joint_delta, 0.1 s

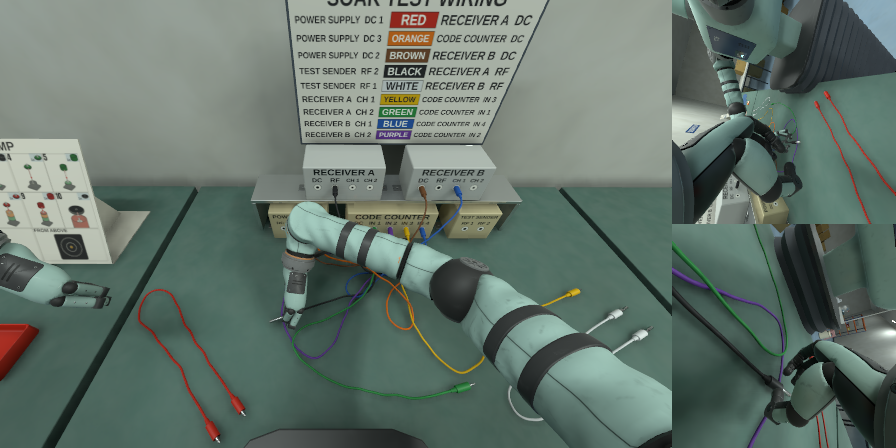R joints 71 7 -61 62 135 -113 -89, 391 102 17, -1 34 -94, -100 -4 0, 12, tips 14 22 90, 14 57 92, 6 36 62. L joints 49 122 -58 122 -43 68 38, 334 354 200, 32 -12 -94, 34 94 -1, 8, tips 15 -25 90, 14 -55 92, 5 -36 62. Torso joints 230. Base. Head 0 39. Camera 152 3 554, 68 0 -73, 0 -100 0

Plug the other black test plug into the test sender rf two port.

R491489498479489499479500t500500500i500500500m500500499 L500500500500500500500501t500500500i500500500m500499500 B500500500
